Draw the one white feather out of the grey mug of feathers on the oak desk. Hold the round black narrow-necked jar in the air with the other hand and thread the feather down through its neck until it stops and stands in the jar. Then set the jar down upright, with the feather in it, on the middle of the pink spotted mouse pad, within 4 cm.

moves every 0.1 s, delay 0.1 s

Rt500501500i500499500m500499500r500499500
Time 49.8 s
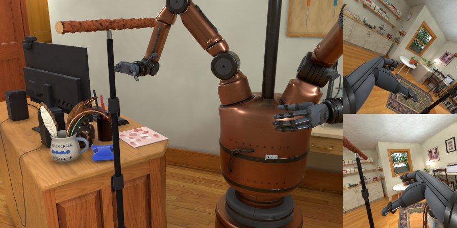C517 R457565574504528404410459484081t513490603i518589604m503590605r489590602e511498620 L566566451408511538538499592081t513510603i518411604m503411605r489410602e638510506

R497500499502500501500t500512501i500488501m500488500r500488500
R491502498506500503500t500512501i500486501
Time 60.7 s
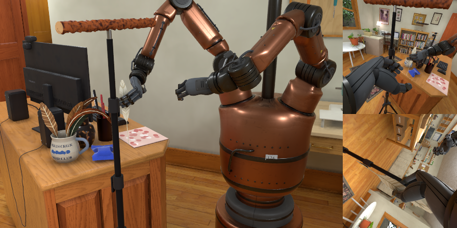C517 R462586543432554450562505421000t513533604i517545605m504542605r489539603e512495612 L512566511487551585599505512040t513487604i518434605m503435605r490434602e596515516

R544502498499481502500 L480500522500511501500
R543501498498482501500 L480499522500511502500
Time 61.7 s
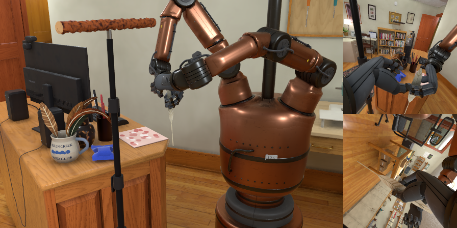C517 R499587540466547418593503464000t513533604i517545605m504542605r489539603e513494611 L497566528510551585598510483040t513487604i518434605m503435605r490434602e579532521

hold
hold
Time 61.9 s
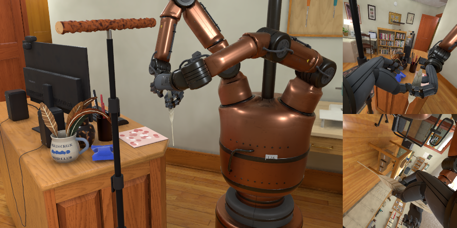C517 R500586540467547418593503464000t513533604i517545605m504542605r489539603e513494611 L497566528510551586598510483040t513487604i518434605m503435605r490434602e579532521

L501501505498500500500t500494500i500505500m500505500r500505500
R500500500 L501501511496500500500
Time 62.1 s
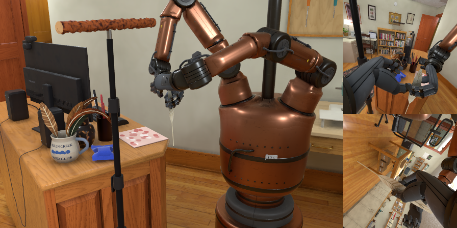C517 R499586540467547418593503464000t513533604i517545605m504542605r489539603e513494611 L497566528510551585598510483039t513487604i518434605m503435605r490434602e580531521

L501502517494499499500i500505500m500505500r500505500
L501503520492499499500t500496500i500505500m500505500r500505500
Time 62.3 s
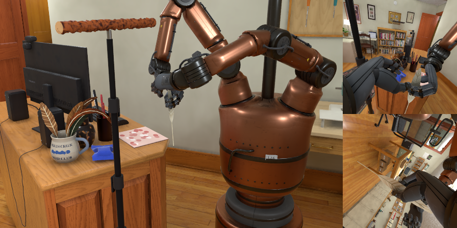C517 R499586540467547418593503464000t513533604i517545605m504542605r489539603e513494611 L497566531510554584598509483031t513482604i518439605m503439605r490438602e580526524

L502504522492499499500t500496500i500505500m500505500r500505500
L502505521493499499500t500496500i500505500m500505500r500505500
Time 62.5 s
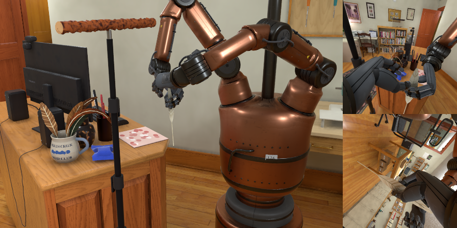C517 R499586540467547418593503464000t513533604i517545605m504542605r489539603e513494611 L497567536510559580598507483026t513480604i518442605m503442605r490441602e581521527

L502507518t500496500i500505500m500505500r500506500
L502508515498500500500t500496500i500505500m500505500r500506500
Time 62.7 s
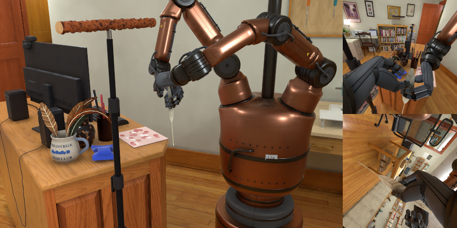C517 R499586540467547418593503464000t513533604i517545605m504542605r489539603e513494611 L497569540510562578598506483021t513478604i518445605m503445605r490444602e582518529

L502508511t500496500i500505500m500505500r500506500
L501506508t500496500i500505500m500506500r500506500
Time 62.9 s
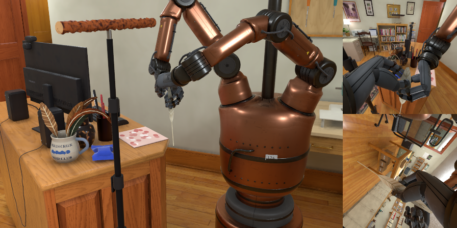C517 R499587540467547418593503464000t513533604i517545605m504542605r489539603e513494611 L498571543509563577598506483015t513476605i518448605m503448606r490448602e582517530

Lt500495500i500505500m500506500r500506500
Lt500495500i500506500m500506500r500506500
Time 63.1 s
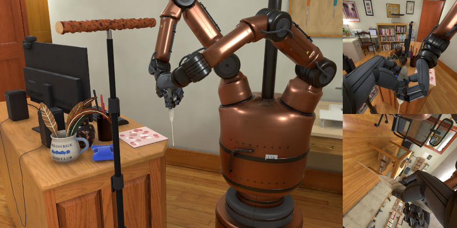C517 R499587540467547418593503464000t513533604i517545605m504542605r489539603e513494611 L498572544510563577598506483009t513473605i518451606m503452606r490452603e582517530

Lt500495500i500506500m500506500r500505500
Rt499511496m500497499r501498498 L501500500t500495500i500505500
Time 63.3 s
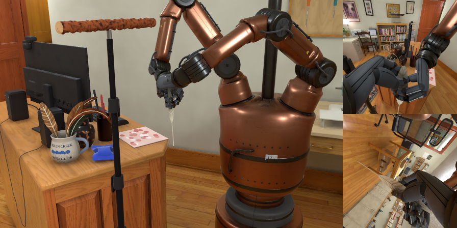C517 R499587540467547418593503464000t513533604i517545605m504542605r489539603e513494611 L498572544510563577598506483003t513470605i518454606m503455606r489456603e582517530

Lt500498499i500502499m500501499r500506499
Lt500492497i500504498m500502498r500502499
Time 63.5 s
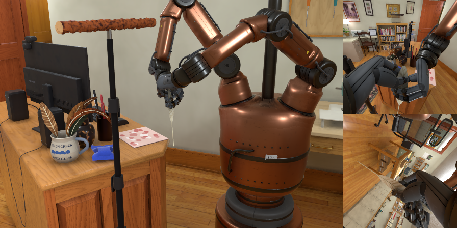C517 R499587540467547418593503464000t513533604i517544605m503542605r489539602e513494611 L498572544510563577598506483001t513470605i518456606m503457606r489457603e582517530

Lt501486495i499506497m500504498r501503499
Lt501484494i499505497m500504498
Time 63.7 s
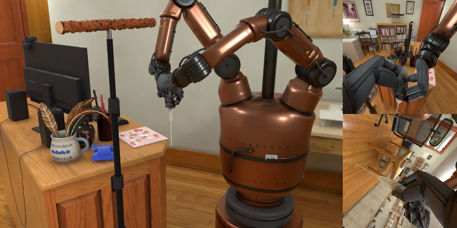C517 R499587540467547418593503464000t513532604i517544605m503542606r489539602e513494611 L498572544510563577598506483000t513470605i518458605m503457605r489459602e582517530

Lt501483494m500505498
Lt501483494i500506498r500502499
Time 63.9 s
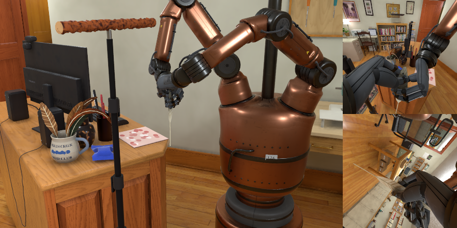C517 R499587540467547418593503464000t512532604i517543605m503542606r489540602e513494611 L498572544510563577598506483000t513469605i517459605m503458605r490459603e582517530

Rt500509497i500496498m500497499r501498499 Lm501504498
Rt500503499i500499499m500499499r500499500 Lt501484494
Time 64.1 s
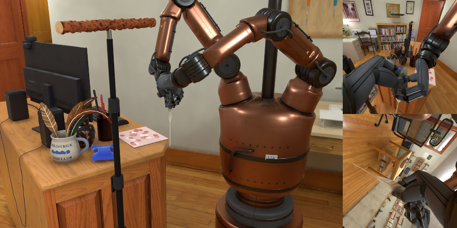C517 R499587540467547418593503464000t512532604i517544605m503542606r489540602e513494611 L498572544510563577598506483000t513469605i517459605m503458605r490459603e582517530

Rt500499500i500501500m500501500r500501500
Rt500497500i500503500m500503500r500504500
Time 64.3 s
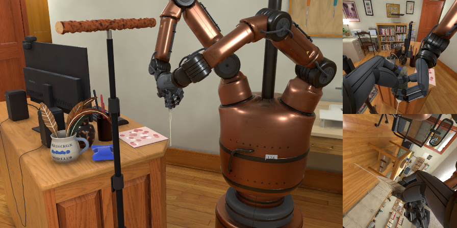C517 R499587540467547418593503464000t513532604i518544605m503543606r489540603e513494611 L498572544510563577598506483000t513469605i518458605m503458605r489459602e582517530

Rt500495500i500505500m500505500r500505500
Rt500483500i500517501m500518500r500523499
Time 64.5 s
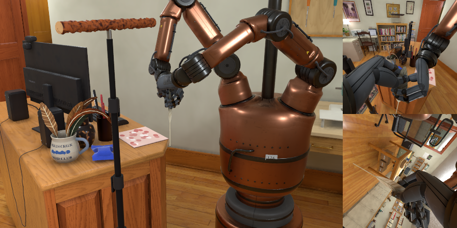C517 R499587540467547418593503464003t512530604i518546605m503545606r489542602e513494611 L498572544510563577598506483000t513469605i518458605m504458605r489459602e582517530

Rt500473500i500523501m500526499r499532499
Rt500475500i500527500m500528499r500528500
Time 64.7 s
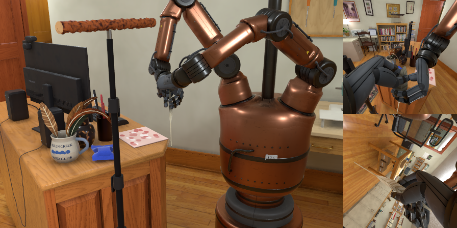C517 R499586540467547418593503464023t512520605i518556605m503555606r489555603e513494611 L498572544510563577598506483000t513469605i518458605m504458605r489459602e582517530

Rr501515500
Rr501508500
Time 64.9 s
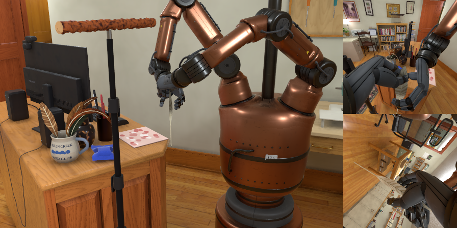C517 R499586540467547418593503464057t512504605i518573606m503574605r489574603e513494611 L498572544510563577598506483000t513469605i518458605m504458605r489459602e582517530

hold
hold
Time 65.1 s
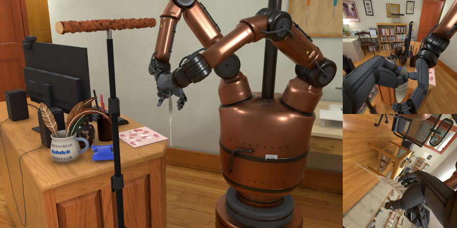C517 R499586540467547418593503464066t512500604i518578605m503578605r489578603e513494611 L498572544510563577598506483000t513469605i518458605m504458605r489459602e582517530

R501499501
R503496506
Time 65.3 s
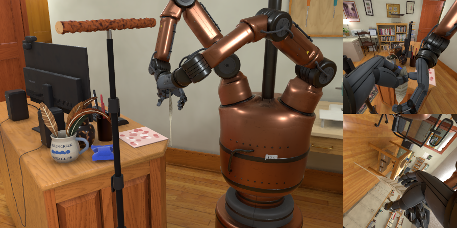C517 R499586540467547418593503464066t512500604i518578605m503578605r489579602e513494611 L498572544510563577598506483000t513469605i518458605m504458605r489459602e582517530

R505493512
R508488520
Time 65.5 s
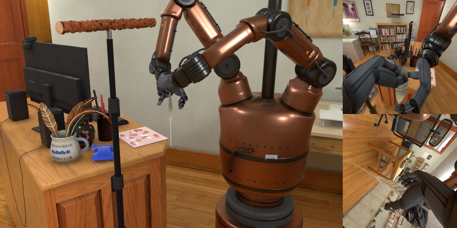C517 R500585543467547418593503464066t512500604i518578605m503578605r489579602e516492612 L498572544510563577598506483000t513469605i518458605m504458605r489459602e582517530

R510486526500501500500
R504492531500504499500
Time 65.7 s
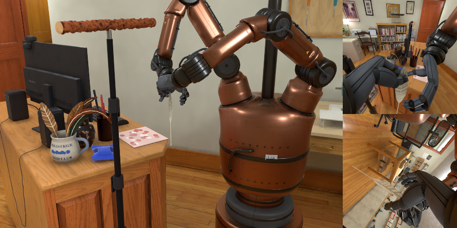C517 R502582548466547418593503464066t512500604i518578605m503578605r489579602e522489612 L498572544510563577598506483000t513469605i518458605m504458605r489459602e582517530

R495500534499508498500
R483508536499512497500
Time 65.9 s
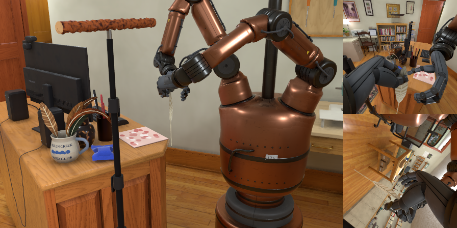C517 R501582556462547420591502458066t512500604i518579605m503578605r489579602e524488614 L498572544509563577598506483000t513469605i518458605m504458605r489459602e582517530

R476514537499516496500
R473514536498518496500
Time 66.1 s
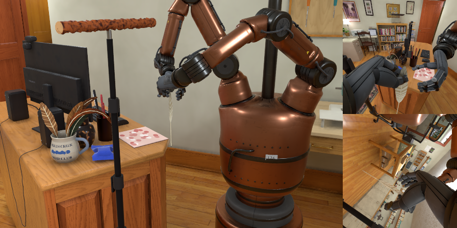C517 R496585564455548425585499448066t512500604i518579605m503578605r489579602e521490616 L498572544510563577598506483000t513469605i518458605m504458605r489459602e582517530

R471511535498518496500
R470509533499518496500
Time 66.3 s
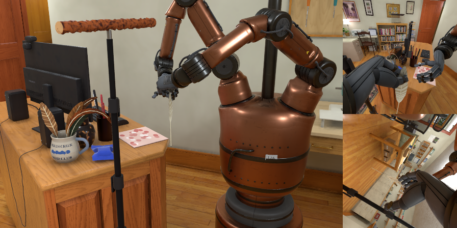C517 R489587572446548431577495437066t512500604i518579605m503578605r489579602e517492618 L498572544510563577598506483000t513469605i518458605m504458605r489459602e582517530

R470507531500518497500
R471505528500518497500
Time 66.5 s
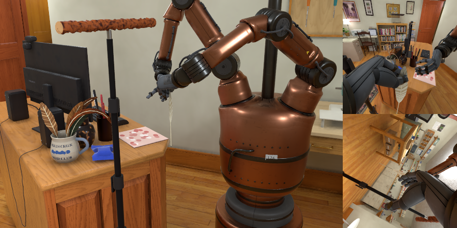C517 R482589579439549438568493427066t512500604i518579605m503578605r489579602e516494620 L498572544510563577598506483000t513469605i518458605m504458605r489459602e582517530

R470503527500518497500
R470502526500518497500
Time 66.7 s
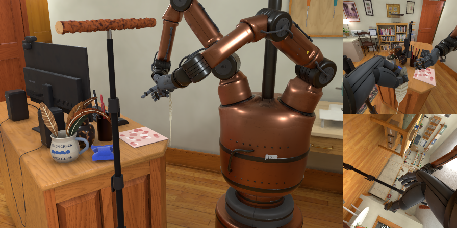C517 R476590585432551447557492419066t512500604i518579605m503578605r489579602e514495621 L498572544510563577598506483000t513469605i518458605m504458605r489459602e582517530

R470501524499518497500e499503507
R469500522499518496500
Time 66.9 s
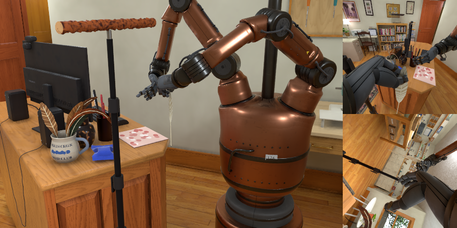C517 R469590590427553456546490412066t512500604i518579605m503578605r489579602e514496623 L498572544510563577598506483000t513469605i518458605m504458605r489459602e582517530

R469500521500518496500
R470500519500518497500 L500499500
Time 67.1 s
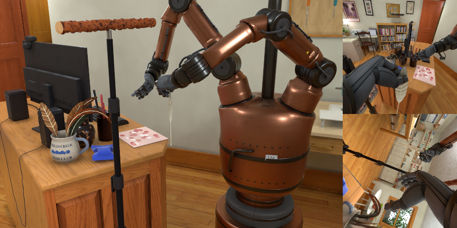C517 R462591595424555466533488406066t512500604i518579605m503579605r489579602e514496623 L498572544510563577598506483000t513469605i518458605m504458605r489459602e582517530

R470499518500519497500
R470500516500519497500
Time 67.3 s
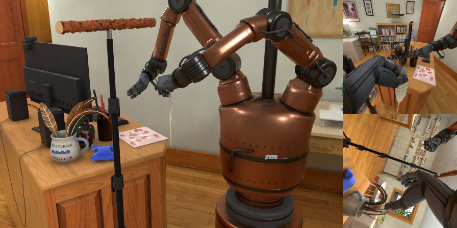C517 R455591600421557477519487403066t512500604i518579605m503579605r489579602e513496623 L498572544509563577598506483000t513469605i518458605m504458605r489459602e582517530

R470500515500518497500
R470500513500518496500
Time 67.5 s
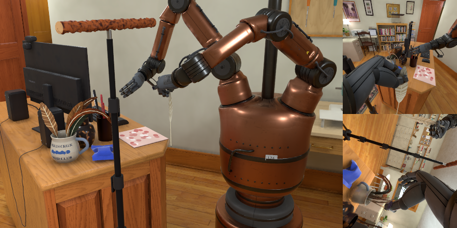C517 R448591603420559488506487401066t512500604i518579605m503579605r489579602e513497623 L498572544510563577598506483000t513469605i518458605m504458605r489459602e582517530

R470501512500518496500
R471502511500518496500
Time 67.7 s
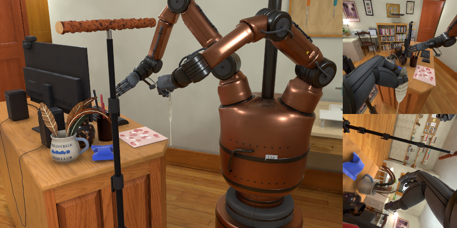C517 R442591606421562499492487401066t512500604i518579605m503579605r489580602e512497622 L498572544510563577598506483000t513469605i518458605m504458605r489459602e582517530

R471503510500518497500
R471504508500518496500
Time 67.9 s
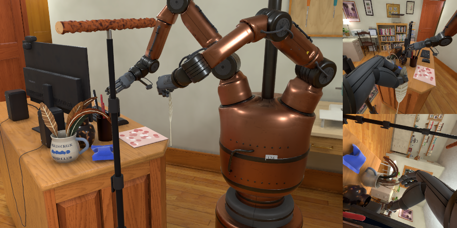C517 R435592609423564509478487403066t512500604i518579605m503579605r489580602e511498622 L498572544510563577598506483000t513469605i518458605m504458605r489459602e582517530

R472505507500518496500
R472506505500518496500
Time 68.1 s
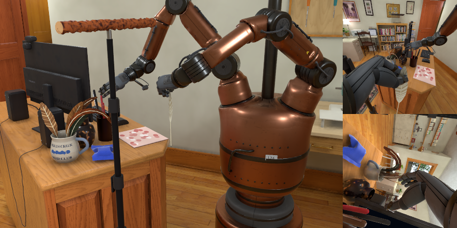C517 R429594611428566519465488407066t512500604i518579605m503579605r489580602e509499621 L498572544510563577598506483000t513469605i518458605m504458605r489459602e582517530

R473508504500518496500
R474510502500518495500
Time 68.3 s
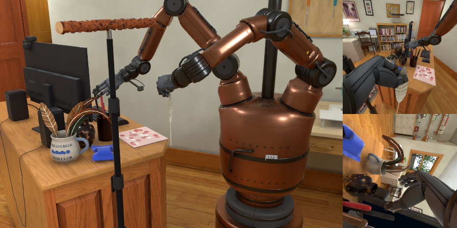C517 R423596612433569529452490413066t512500604i518579605m503579605r489580602e506501619 L498572544509563577598506483000t513469605i518458605m504458605r489459602e582517530

R474512501500518495500
R475515499500518495500
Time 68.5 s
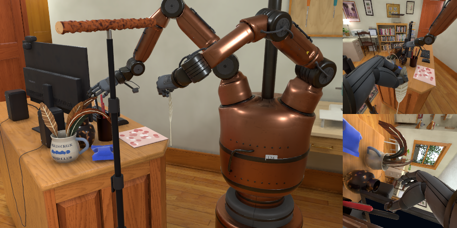C517 R418598612441571537440492420066t512500604i518579605m503579605r489580602e503504617 L498572544509563577598506483000t513469605i518458605m504458605r489459602e582517530

R477517498501518495500
R478519497501517494500
